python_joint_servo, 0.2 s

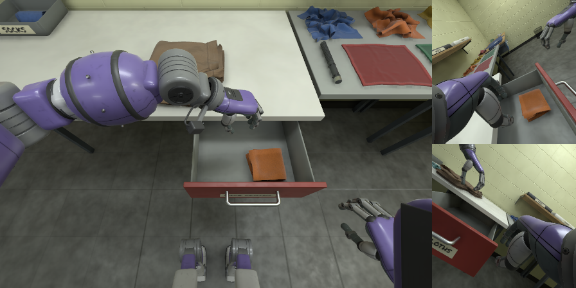R joints -34 98 -47 140 -82 -90 136, 194 -312 818, 47 0 -88, 88 0 47, 32, tips 15 24 124, 21 70 125, 4 70 125, -12 70 121. L joints 93 34 -80 118 63 -50 7, 414 -68 877, 4 -14 -99, -25 96 -15, 41, tips 15 -19 124, 21 -75 125, 4 -75 125, -13 -76 122. Torso joints 393. Base. Head 0 62. Camera 163 0 1253, 47 0 -88, 0 -100 0
right.servo_j([-0.586, 1.717, -0.815, 2.446, -1.435, -1.579, 2.380])
right.gripper.move(0.032)
right.move_thumb(0.015, 0.024, 0.124)
right.move_index(0.021, 0.070, 0.125)
right.move_middle(0.004, 0.070, 0.125)
right.move_ring(-0.012, 0.070, 0.121)
left.servo_j([1.620, 0.592, -1.396, 2.055, 1.098, -0.875, 0.128])
left.gripper.move(0.041)
left.move_thumb(0.015, -0.019, 0.124)
left.move_index(0.021, -0.075, 0.125)
left.move_middle(0.004, -0.075, 0.125)
left.move_ring(-0.013, -0.076, 0.122)
torso.move(0.393)
base.move(0.000, 0.000, 0.000)
head.move(0.001, 1.083)

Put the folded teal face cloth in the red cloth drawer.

right.servo_j([-0.586, 1.720, -0.816, 2.448, -1.435, -1.582, 2.379])
right.move_thumb(0.015, 0.023, 0.124)
right.move_index(0.021, 0.071, 0.125)
right.move_ring(-0.012, 0.071, 0.121)
left.servo_j([1.636, 0.734, -1.363, 2.124, 1.126, -0.860, 0.159])
left.gripper.move(0.042)
left.move_index(0.021, -0.074, 0.125)
left.move_middle(0.004, -0.076, 0.125)
torso.move(0.392)
